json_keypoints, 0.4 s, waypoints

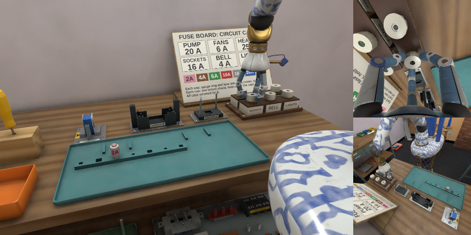R 591 -60 80, 0 1 -100, -62 78 1, 35, tips 0 -25 147, 22 14 147, -23 12 147. Base. Camera -110 384 371, 88 -21 -43, -24 -97 -4
{"arm": {"points": [591.5, -60.9, 200.3, 608.7, -81.5, 80.1, 574.3, -38.3, 80.5], "thumb": [0.0, -24.9, 147.1], "index": [22.4, 13.6, 147.2], "middle": [-22.6, 12.2, 147.2]}, "base": [0.0, 0.0, 0.000]}

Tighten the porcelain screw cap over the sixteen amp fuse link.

{"arm": {"points": [591.0, -60.2, 200.2, 599.3, -75.8, 80.1, 582.6, -43.0, 80.4], "thumb": [0.0, -5.1, 137.1], "index": [-2.5, -2.3, 131.8], "middle": [3.7, -1.9, 132.1]}, "base": [0.1, -0.1, 0.000]}
